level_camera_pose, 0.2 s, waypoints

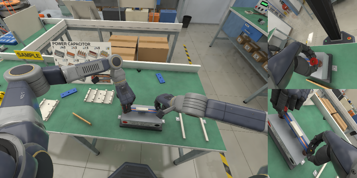R 136 519 288, 0 100 -1, -37 1 93, 21, tips 15 28 124, 24 64 125, 6 64 125, -9 41 57, -21 40 52. L -50 519 307, 1 100 0, -47 1 88, 20, tips 15 -29 124, 24 -64 125, 6 -64 125, -10 -42 57, -22 -41 52. Base. Head 6 50. Camera 650, 0 77 64, 100 0 0
R534630322500600499463501593021t500500500i500500500m500500500r500500500l500500500 L488630327501600500453501588020t500500500i500500500m500500500r500500500l500500500 B500500500 E500500

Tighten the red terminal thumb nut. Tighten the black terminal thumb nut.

R534630322500600499491501600006t502517495i498488496m500492497r499501499 L488630327500600500473500596005t502476491i498511496m500512495r499499499l500500499
